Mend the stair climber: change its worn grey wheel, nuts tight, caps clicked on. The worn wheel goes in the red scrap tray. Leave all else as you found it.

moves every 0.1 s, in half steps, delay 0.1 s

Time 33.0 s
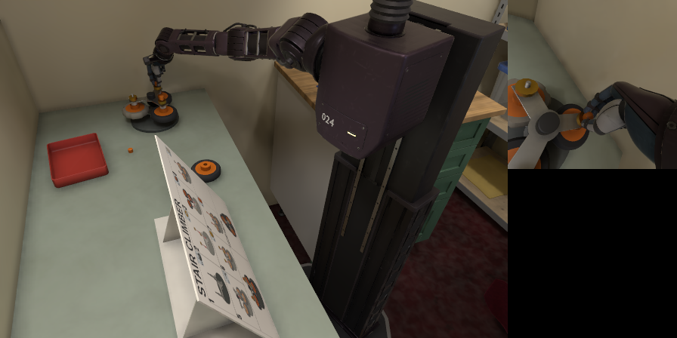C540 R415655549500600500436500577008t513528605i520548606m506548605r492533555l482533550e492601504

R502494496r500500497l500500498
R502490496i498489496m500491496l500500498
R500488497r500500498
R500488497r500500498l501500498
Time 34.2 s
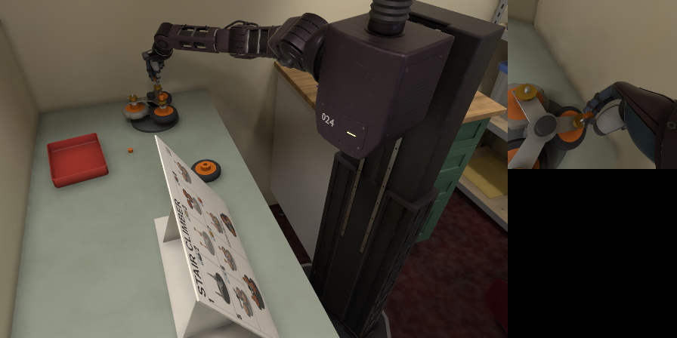C540 R415651549500600500436500577005t512530604i521547605m506548605r491534548l482534544e493600505

hold
R502498496
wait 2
R507488496t504517493i497491496m499492496r500501499
R516482496500498500500t504516494
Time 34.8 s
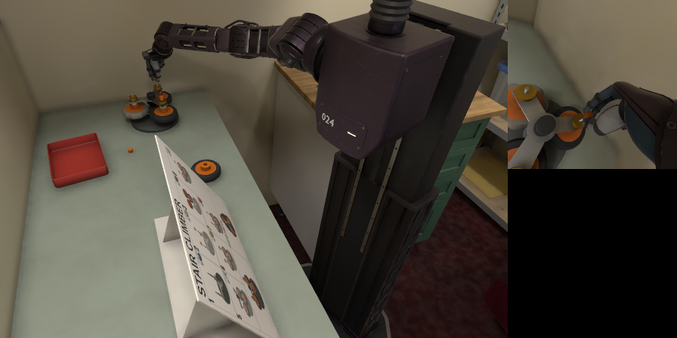C540 R415651549500600500436500577005t512530604i521547605m506548605r492535548l482535543e493600505

R537488496t503515495m499493497
R558504495500496500500t501514495i498491496m499494497
R578532496500494500500i498491497m499495498
R585556498500492500500t501514495i498492497
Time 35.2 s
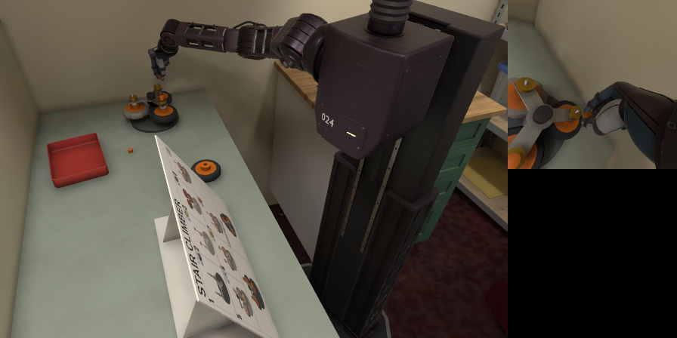C540 R422649549500600500435500576006t514529604i520548605m505547605r492536547l482535543e502602508

R581576496500494500500e574538500
R567582496499494499500t501513496
R553586495
R537582496
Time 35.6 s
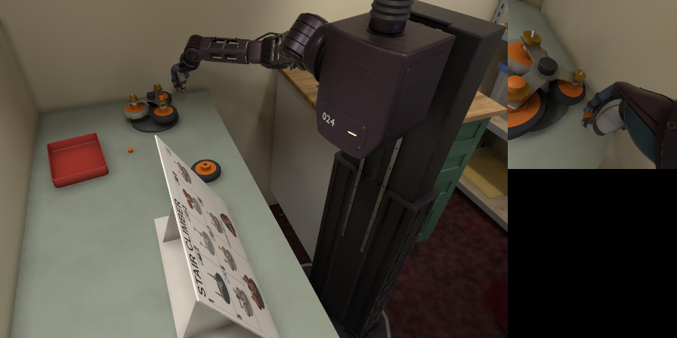C540 R437663549500600500431500573006t514529604i520548605m505547605r492536547l482535543e517610508

R521570497500498500500
R510556496
R504540496
R503526497
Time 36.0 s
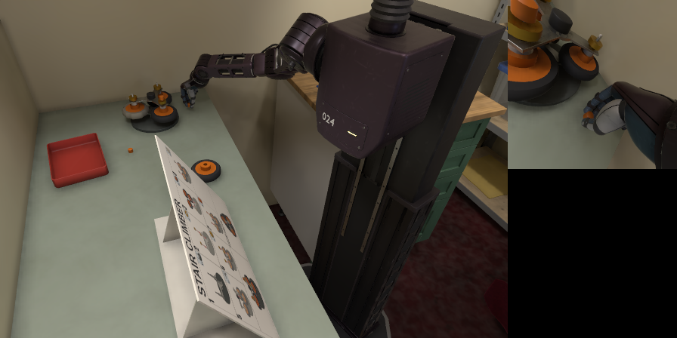C540 R443678548500600499430501572006t514529604i520548605m505547605r492536547l482535543e519616505

R500514497
R500506497t500513496m500496498
hold
hold
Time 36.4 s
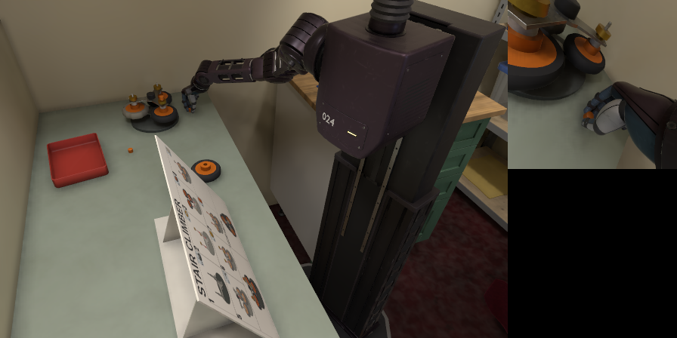C540 R443681548500600499430501572006t513529604i520548605m505547605r492536547l482535543e518618504

hold
Rt500510497i499494498m500496498
Rt500503499i499498499m500499499
Rt500499500i500501500m500501500
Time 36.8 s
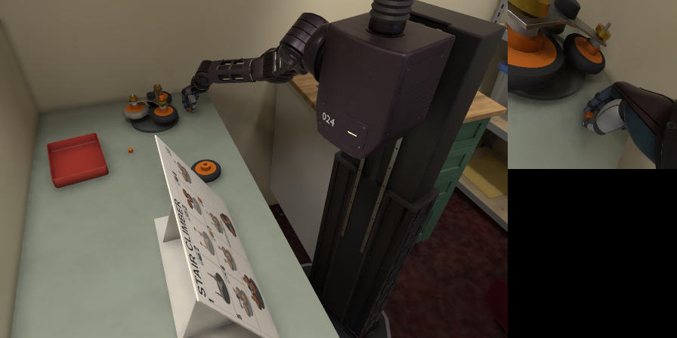C540 R443681548500600499430501572006t513529604i520548605m505548605r492536547l482535543e518618504

Rt500497500i500503500m500503500
R500496497t500495500i500505500m500505500
R500488497t500492500i500509500m500509500r500500503l500498502
R500474497t500494500m500507500r500499503l500498505
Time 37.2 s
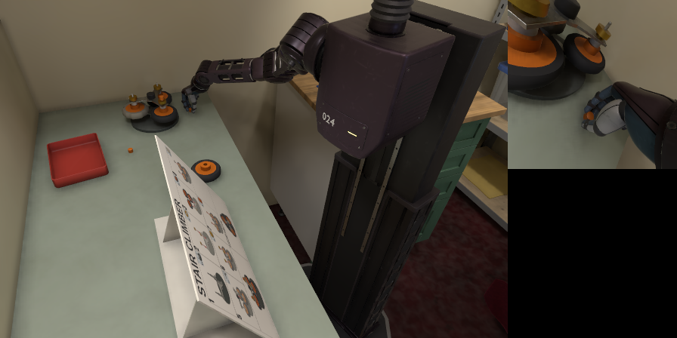C540 R443681548500600499430501572012t512526605i520551605m505551605r492536547l482535543e518618504

R499456496t500497500i500504500m500503500r500498506l500500504
R496436490r500500503l500500502
R491418484500498500500t500501500i500499500r500500503l500500501
R477404469500494500500l500500501
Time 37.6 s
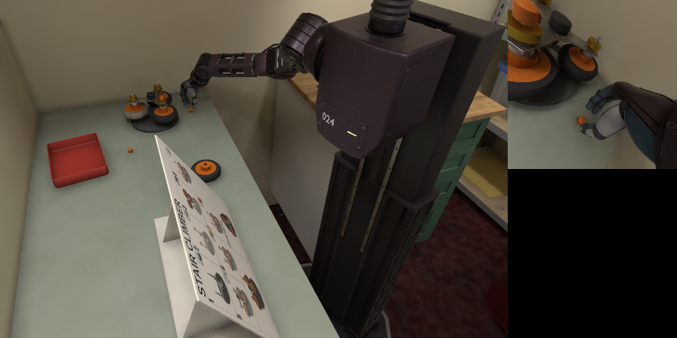C540 R443674548500600499430501572024t512521605i520558605m505557605r492534552l482534547e520615506

R464400455500490500500r500499503e492478512
R449408433500486500500l501499502e476486506
R440426420500482500500l501499502
R441454421500478500500
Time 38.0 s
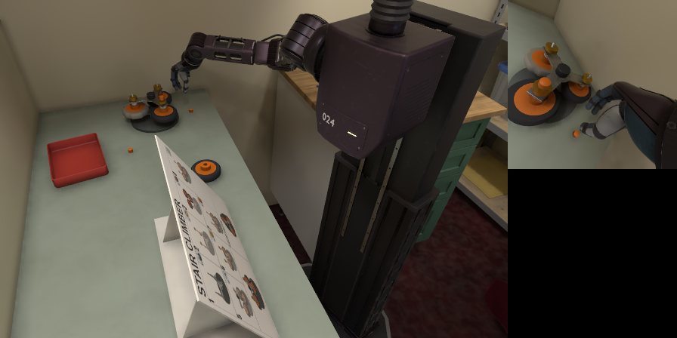C540 R436655540500600500426500567023t512522605i520557605m505557605r492534555l482533549e520610509

R446476430500476500500
R461494449500478500500
R476502468500480500500
R489504483500486500500
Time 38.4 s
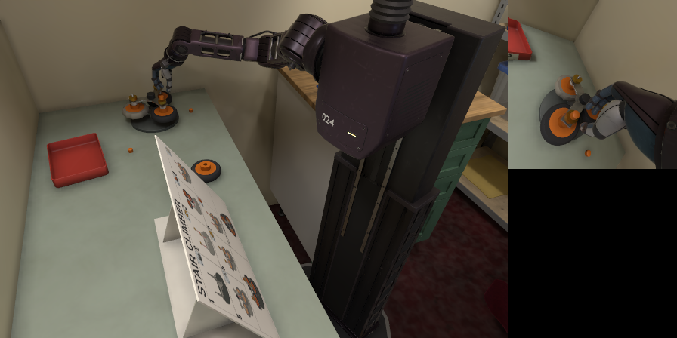C540 R426649527500600500417500555023t512522605i520557605m505557605r492534556l482533550e513608509

hold
hold
hold
R500512497
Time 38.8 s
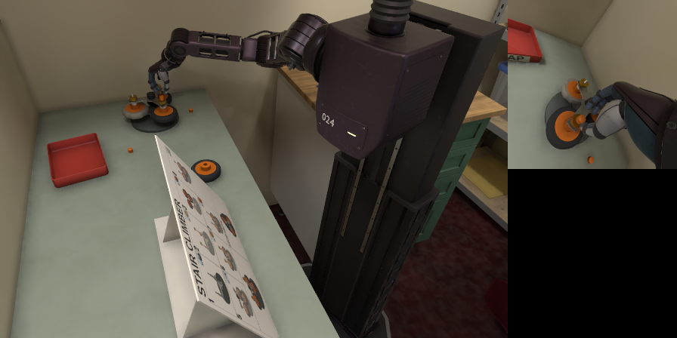C540 R424649525500600500413500550023t512522605i520557605m505557605r492534556l482533550e512608509

R500524497
R500526497
R500522497t500505500i500495500m500495500
R500514497
